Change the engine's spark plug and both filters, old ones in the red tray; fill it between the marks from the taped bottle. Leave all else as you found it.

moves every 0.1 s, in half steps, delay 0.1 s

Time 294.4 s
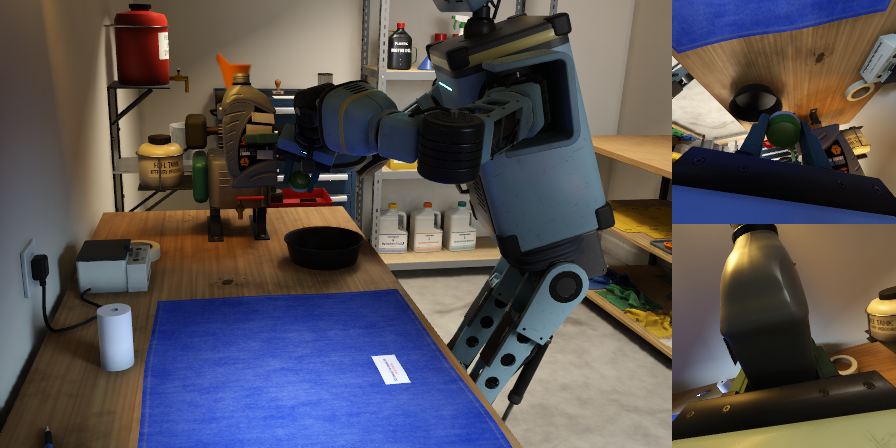C517 R451568634405499470470515594055e524592721 L482583598481583552404472509041e546548512

R507564477519492505500 L430418518470472480500e405436578
R507568477516494504500 L429418524470470480500e408430591
R507574477510496502500 L433426529470470480500
R508576475 L440436535470470480500
R505556481 L454456549469472482500
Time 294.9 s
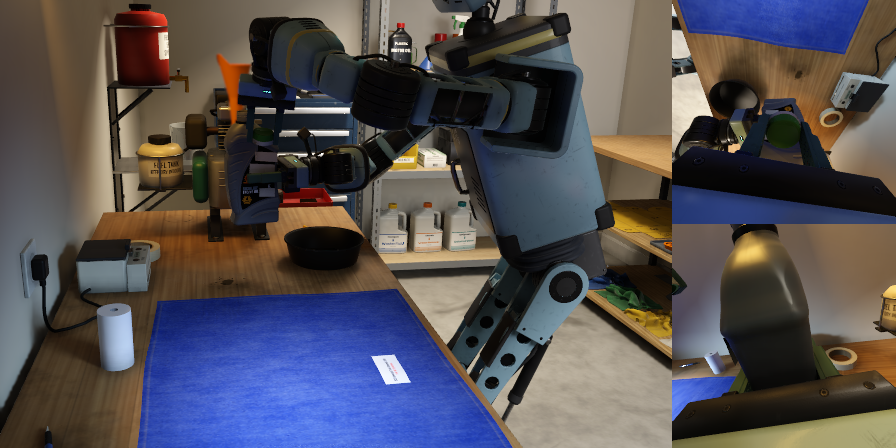C517 R452587627406500465465500594055e527596720 L463561604488597523401491487041e522531534

R505544487 L470480559469472482500
R503522495 L483496556477478486500
R500506498 L490500543484484490500
L495502521491492496500
hold
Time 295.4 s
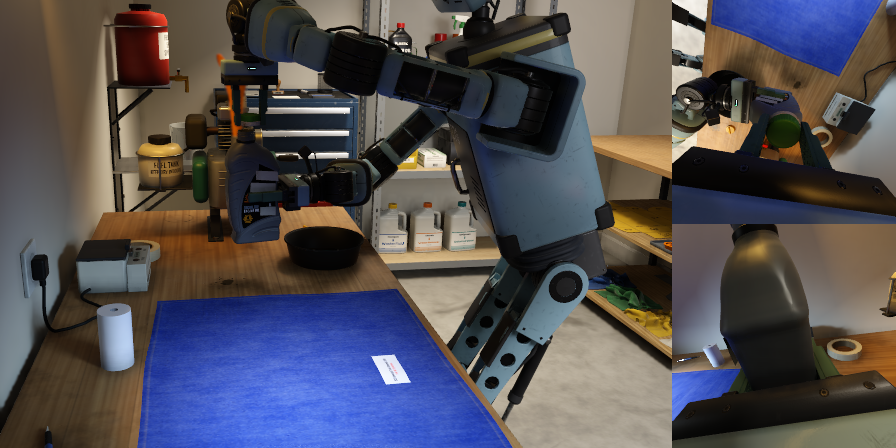C517 R453595625406501465465500594055e530600717 L457557617500600500405500468041e510521563

hold
hold
hold
hold
hold
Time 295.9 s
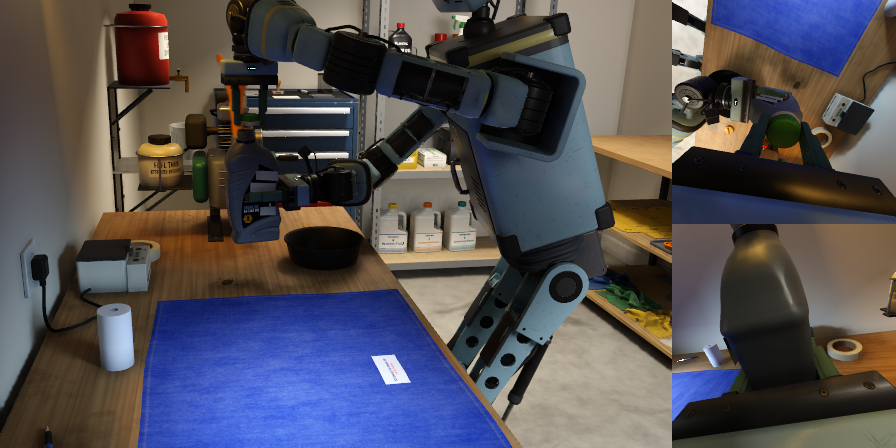C517 R453595625406501465465500594055e530600717 L457557617500600500405499468041e510521564

hold
hold
hold
hold
hold
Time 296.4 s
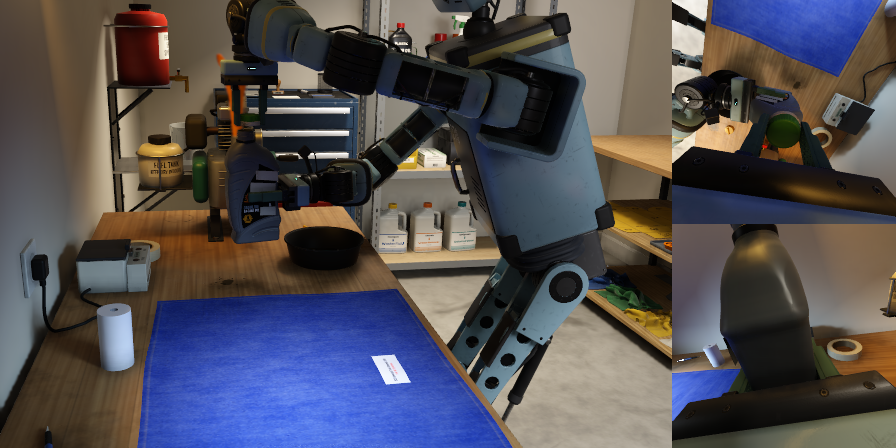C517 R453595625406501465465500594055e530600717 L457557617500600500405499468041e510521564

hold
hold
hold
hold
hold
